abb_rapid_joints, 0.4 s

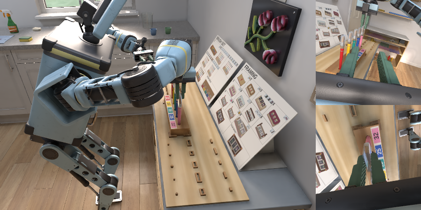R joints 142 38 -102 106 -69 89 -24, 470 -166 1054, 0 1 -100, -100 1 0, 12. L joints 75 93 -68 136 14 35 -120, 356 195 1066, 25 -97 4, -97 -25 1, 36. Torso joints 410. Base. Camera 318 -989 1559, 6 83 -55, 100 -9 -2
T_ROB_R: MoveAbsJ [142.1,38.2,-102.0,105.9,-69.3,88.5,-24.2], vmax, fine, tool0;
T_ROB_R: g_MoveTo 11.7;
T_ROB_L: MoveAbsJ [75.0,93.3,-68.3,136.5,14.1,34.5,-120.3], vmax, fine, tool0;
T_ROB_L: g_MoveTo 35.7;
Set_torso [410.1];
Set_base [0.0,0.0,0.0];

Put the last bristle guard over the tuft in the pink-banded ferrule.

T_ROB_R: MoveAbsJ [142.0,38.2,-102.0,105.8,-69.4,88.5,-24.3], vmax, fine, tool0;
T_ROB_R: g_MoveTo 29.7;
